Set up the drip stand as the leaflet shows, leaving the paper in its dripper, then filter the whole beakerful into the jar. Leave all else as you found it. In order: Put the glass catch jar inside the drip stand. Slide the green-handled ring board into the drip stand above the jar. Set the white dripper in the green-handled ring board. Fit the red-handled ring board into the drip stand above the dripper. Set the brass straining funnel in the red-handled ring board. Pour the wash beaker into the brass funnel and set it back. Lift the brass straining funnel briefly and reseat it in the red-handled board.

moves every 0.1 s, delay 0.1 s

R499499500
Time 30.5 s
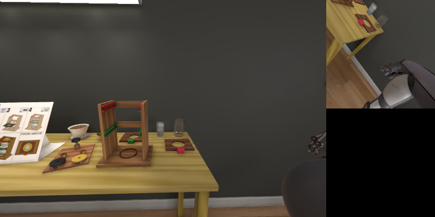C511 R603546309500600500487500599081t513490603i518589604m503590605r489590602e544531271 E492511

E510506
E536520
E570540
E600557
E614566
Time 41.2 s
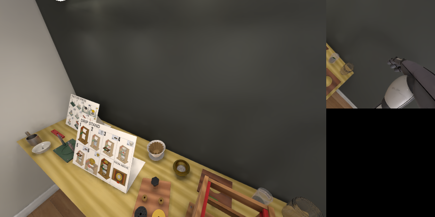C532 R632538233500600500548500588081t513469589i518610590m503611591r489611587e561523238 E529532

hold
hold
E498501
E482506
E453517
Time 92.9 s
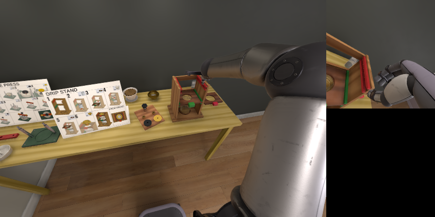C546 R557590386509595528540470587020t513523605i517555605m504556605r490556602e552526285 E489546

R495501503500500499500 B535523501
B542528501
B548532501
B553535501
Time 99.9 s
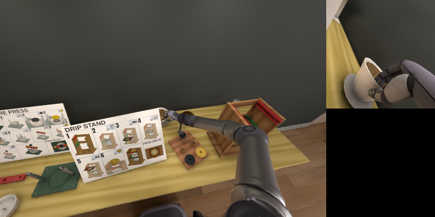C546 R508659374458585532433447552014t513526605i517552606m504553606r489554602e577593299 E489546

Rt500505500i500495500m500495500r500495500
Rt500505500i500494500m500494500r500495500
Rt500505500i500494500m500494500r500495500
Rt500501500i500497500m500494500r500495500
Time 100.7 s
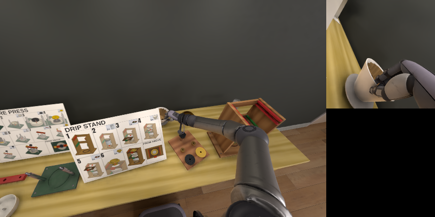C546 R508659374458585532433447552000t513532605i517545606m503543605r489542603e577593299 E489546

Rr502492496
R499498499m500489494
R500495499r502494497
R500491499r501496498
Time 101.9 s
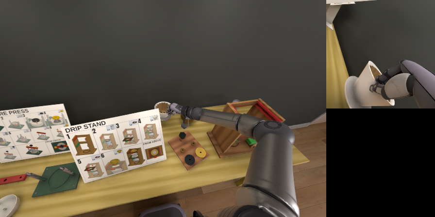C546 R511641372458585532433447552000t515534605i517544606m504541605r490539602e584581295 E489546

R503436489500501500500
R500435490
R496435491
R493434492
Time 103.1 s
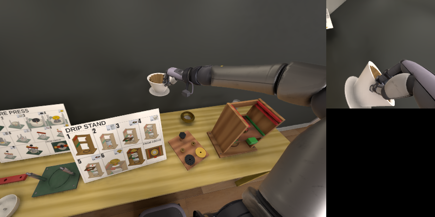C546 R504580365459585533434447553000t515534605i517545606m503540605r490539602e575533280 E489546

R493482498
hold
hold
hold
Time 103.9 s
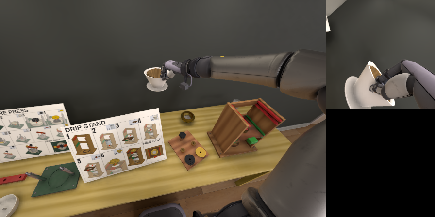C546 R502574365459585533434447553000t515534605i517545606m503540605r490539602e571528277 E489546

B491481505
B488475507
R502499499 B486470508
B483465509
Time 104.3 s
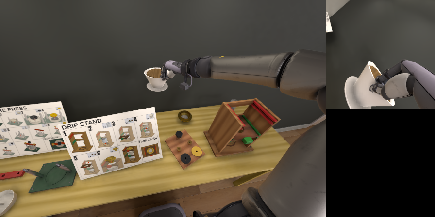C546 R502574365459585533434447553000t515534605i517545606m503540605r490539602e570528277 E489546

B480459511
B478454512
B476449513
Rt501537477i497473485m502489492r500498499 B474445514
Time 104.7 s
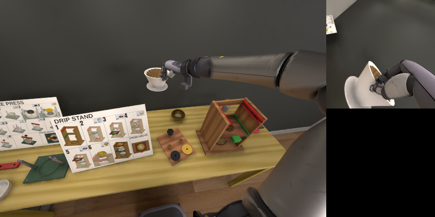C546 R502574365459585533434447553000t515534605i517545606m503540605r490539602e569528278 E489546

B472441516
B471438516
B470436517
B469434517
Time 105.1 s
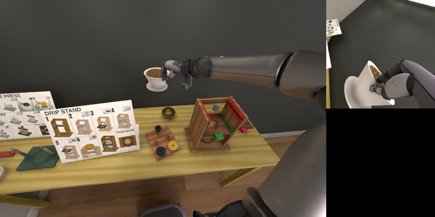C546 R502574365459585533434447553000t515534605i518545606m503540604r490540602e568528278 E489546

B468432518
B467430518
B467430518
B467431518
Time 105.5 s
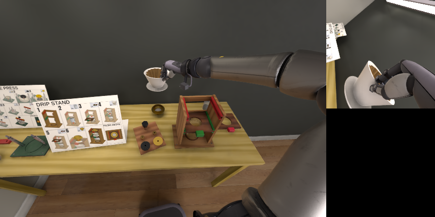C546 R502574365459585533434447553000t515534605i518545606m503540604r490540602e567528278 E489546

B468432518
B468433518
B469434517
B470437516
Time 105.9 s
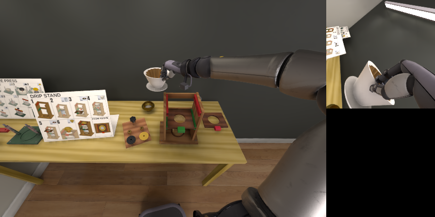C546 R502574365459585533434447553000t515534605i518545606m503540604r490540602e567528278 E489546

B472440516
B473444515
B475448514
B477453512
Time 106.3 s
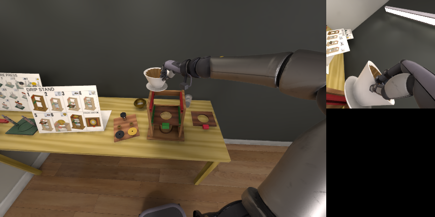C546 R502574365459585533434447553000t515534605i518545606m503540604r490540602e567528278 E489546

B480458511
R498499500500501500500 B482463510
Rt500537477m502488492 B485468509
B488474507
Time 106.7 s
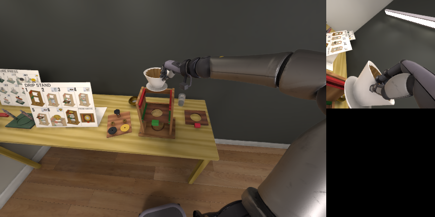C546 R502574365459585533434447553000t515534605i518545606m503540604r490540602e568528278 E489546

B490480505
B493486503
B496492502
hold
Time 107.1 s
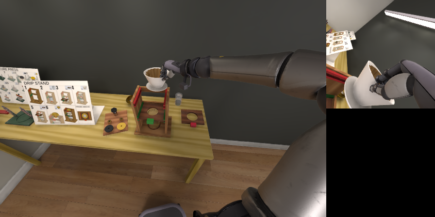C546 R502573365459585533434447554000t515534605i518545606m503541604r490540602e569528278 E489546

R498500500
hold
hold
hold
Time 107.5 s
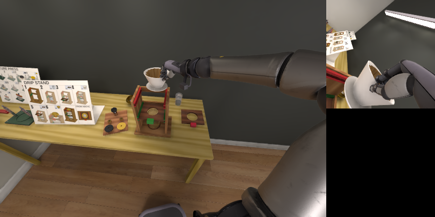C546 R502574365459585533434447554000t515534605i518545606m503541604r490540602e571528277 E489546

hold
hold
hold
R497499498500502500500
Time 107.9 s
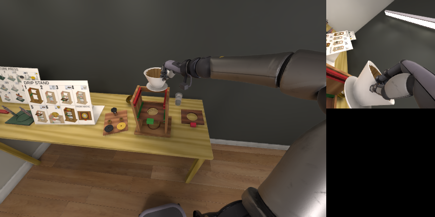C546 R502574365459585533434447554000t515534605i518545606m503541604r490540602e571528277 E489546

R496500497500504500500
R492500496501507499500
R489501495501511499500
R484501493502516499500
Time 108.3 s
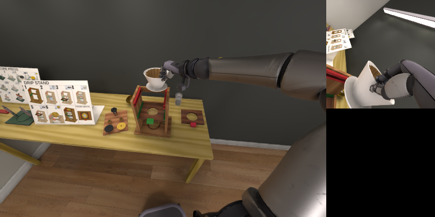C546 R501574365461585535437447557000t515534605i518545606m503541604r490540602e571528277 E489546

R481502491502520498500
R479503489502522498500
R478503488502523498500e493502508
R477503488502524498500e483496509
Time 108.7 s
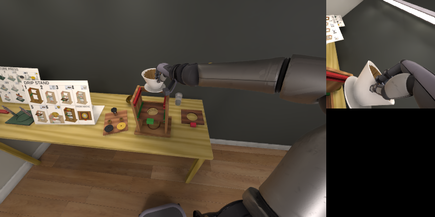C546 R495575362471585544449447568000t515534605i518545606m503541604r490540602e572529277 E489546

R477503489502524498500
R476503489502525498500
R476504489502525498500
R476504489502525498500
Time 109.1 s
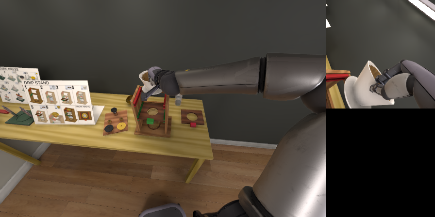C546 R489576359485585551468447578000t515534605i518545606m503541604r490540602e565527280 E489546

R476505489502524498500
R478510490502521498500
R481516491502518498500
R486523494502514499500t500536478r500498499
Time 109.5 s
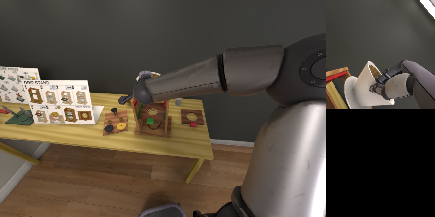C546 R483579356501584555488446583000t515534605i518545606m503541604r490540602e548523281 E489546

R490531496501510499500
R494538499501506499500
R497543501
R499545502
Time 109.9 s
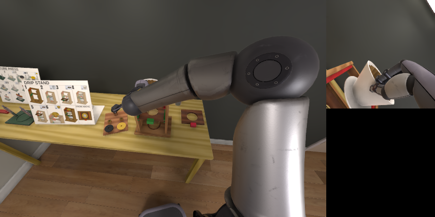C546 R480589356508583555496445583000t515533605i518545606m503541604r489540602e537524285 E489546

R500544503
R501542504
R500539505
R501535507
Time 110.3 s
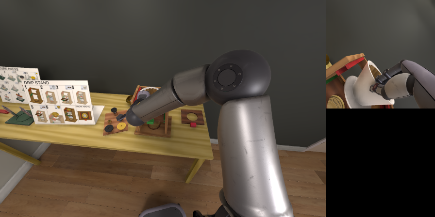C546 R480603357508583555497445583000t515533605i518545606m503541604r489540602e531530290 E489546

R500532507
R501528507
R500523505e496517512
R500517504
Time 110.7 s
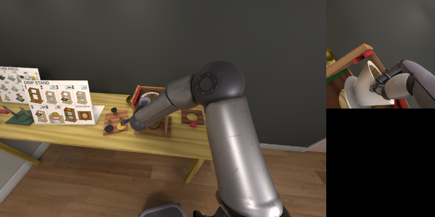C546 R480614359508583555497445583000t515533605i518545606m503541604r489540602e527536295 E489546

R500511502
R500505501
hold
hold
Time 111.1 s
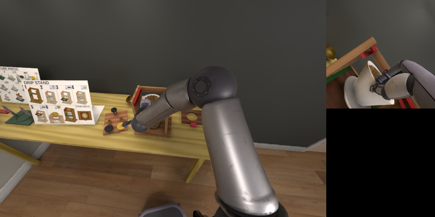C546 R480617360508583555497445583000t515533605i518545606m503541604r489540602e527540297 E489546

hold
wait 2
R500500500
R500502500
R501505501
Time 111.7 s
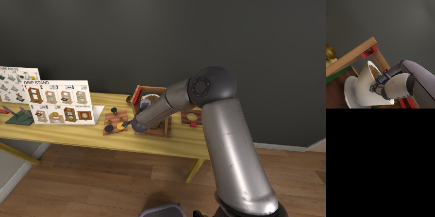C546 R480617360508583555497445583000t515533605i518545606m503541604r489540602e527540298 E489546

R501507501
R500509500
R500509500
R499508499
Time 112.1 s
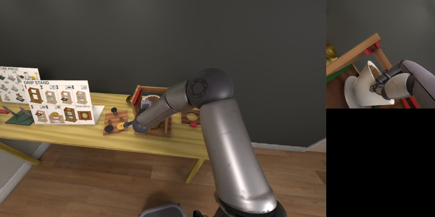C546 R480620361508583555497445583000t515533605i518545606m503541604r489540602e526541298 E489546

R500505499t499536478i497472484
hold
R500501499
hold
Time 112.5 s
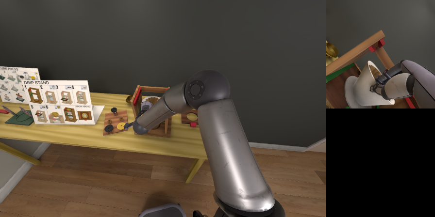C546 R480622361508583555497445583000t514533605i518544606m503541604r489540602e526543299 E489546

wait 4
R500500499
hold
hold
Rt498520492i499485494m501493496r500499500
Rt501500500i500499500m500499500r500499500
Rt500498500i500501500m500501500r500502500
Rt500498500i501503500m500503500r500504500
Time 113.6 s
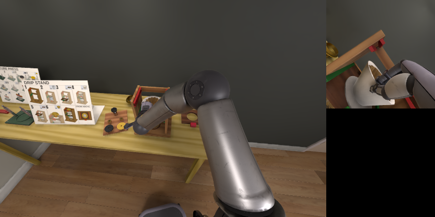C546 R480622361508583555497445583000t514533605i517545606m503541605r489540603e525543299 E489546

Rt500497499i500507500m500504499
Rt499494499i500509499m500509500r500508499
Rt499491499i500509498m500511500r500511500
Rt499494500i501510499m500509501
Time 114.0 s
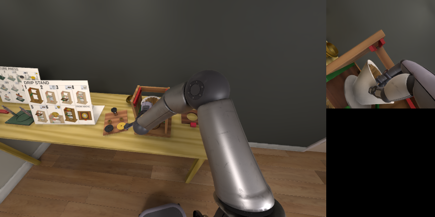C546 R481622361508583555497445583006t514529605i517549607m503546604r489545602e525543299 E489546

Rt499498500i501504499r500507500
hold
Ri500498500
hold
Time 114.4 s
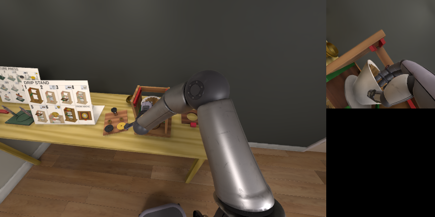C546 R481622361508583555497445583019t513524604i518555605m503554605r489555602e525543299 E489546

hold
R500498499
R500496498
R500491496
R501485493
R503476490499500501500
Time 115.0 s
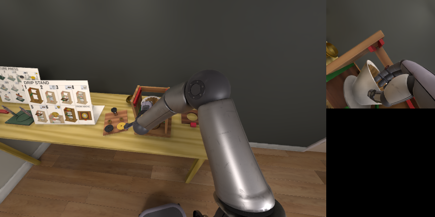C546 R481621361508583555497445583018t513524604i518555606m503554605r489555602e526542299 E489546

R508468488498500501500
R517461488496501502500
R527458489495501502500
R539458490492501503500
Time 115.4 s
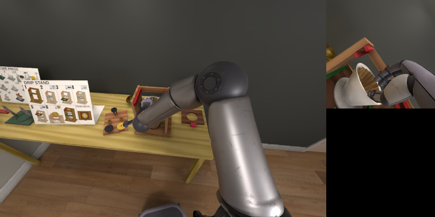C546 R483613358508584554497446584018t513524604i518555606m503554605r489555602e531535295 E489546

R548461491490501503500
R555470493488501504500
R558481496487502505500t500496500i500504500m500504500r501504500
R559498501486502505500t500488500i500512500m500513500r501511500
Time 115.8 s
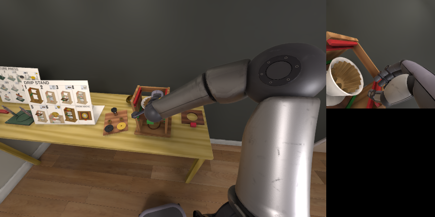C546 R497600355505589545500455589018t513524604i518555606m503554605r489555602e548526286 E489546

R558513506486502505500t500480500i500520500m500519500r500518501
R554527511486502505500t500475500i500525500m500523500r500525500
R549537515487501504500m500518500
R544545519488501504500i500510499
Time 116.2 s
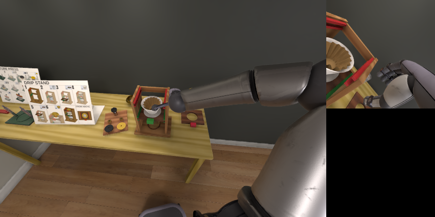C546 R515602356501595531504469595054t513506605i518574606m503572606r489573603e565528281 E489546

R540550521490501503500
R537552523491501503500
R535554523491501503500
R534555523492501503500
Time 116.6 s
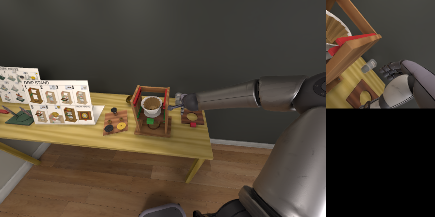C546 R529618362497598519506482598076t513495604i518583605m503583606r490584602e572536286 E489546

R533556522492501503500
R532557521493501502500
R532557520493502502500
R532557519493501502500
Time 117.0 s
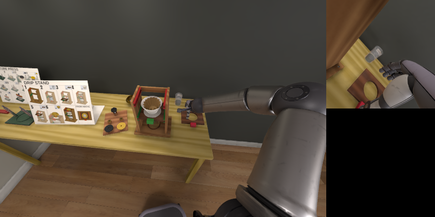C546 R538634368494599510507490599076t513495604i518584605m503583606r490584602e574547293 E489546

R532556518493501503500
R530551515494501503500
R526545512495501502500
R520533508496501501500
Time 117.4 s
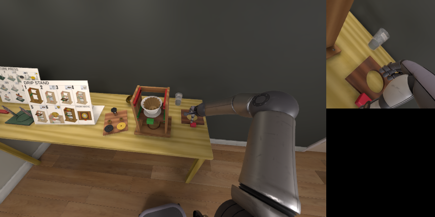C546 R549652374491600502509499600076t513495604i518584605m503583606r490584602e570558300 E489546

R513522505
R507511503
hold
hold
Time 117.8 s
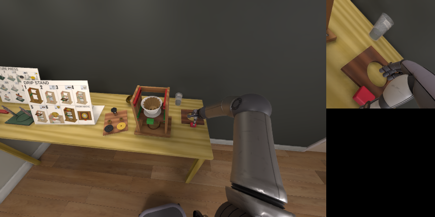C546 R555664376489599497510504599076t513495604i518584605m503583606r490584602e563564305 E489546

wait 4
R499498499
hold
hold
R499498499
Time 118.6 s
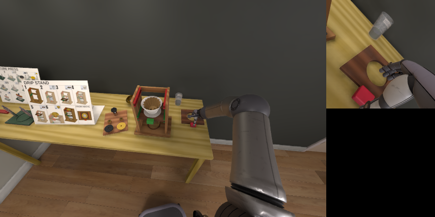C546 R556664377489599497510504599076t513495604i518584605m503583606r490584602e563564305 E489546

hold
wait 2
R499501499
R499505499
R499511499
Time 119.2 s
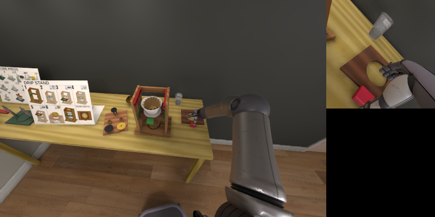C546 R556664377489599497510504599076t513495604i518584605m503583606r490584602e563564305 E489546

R500516499
R500519500
R500520500
R499518499
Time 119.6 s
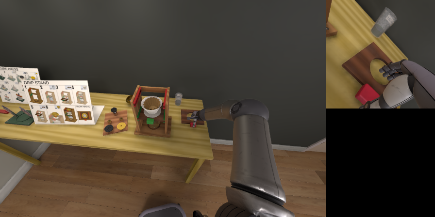C546 R556669377489599497510504599076t513495604i518584605m503583606r490584602e565569305 E489546

R499515499
R499511499
hold
R499503500
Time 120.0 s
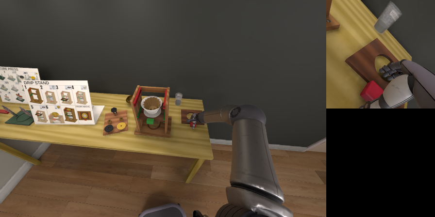C546 R556674377489599497510504599076t513495604i518584605m503583606r490584602e567574305 E489546

hold
R499500499
hold
Rm501501500
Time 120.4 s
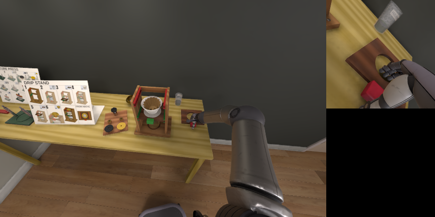C546 R556675377490599498510503599076t513495604i518584605m503583605r490584602e567575306 E489546

hold
Rt500505500i500495500m500496500r500495500
hold
Rt500505500i500495500m500495500r500495500
Rt500504500i500495500m500495500r500495500
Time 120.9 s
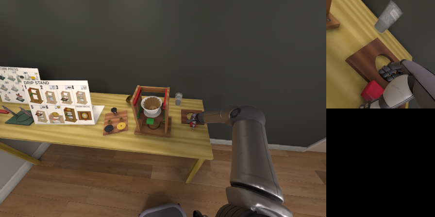C546 R556675377489599498510503599069t513499605i518580605m503581605r490580602e567575305 E489546

Rt500505500i500495500m500495500r500495500
Ri500495500m500495500r500495500
Rt500504500i500495500m500495500r500495500
Rt500504500i500495500m500495500r500495500
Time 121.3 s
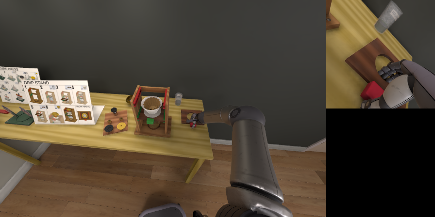C546 R556675377490599498510503599060t513503605i518575605m503577605r490576602e567575305 E489546

Rt499500500i500495500m500495500r499500500
Ri500501500m500495500r500501500
Ri500501500m500495500
Rm500495500
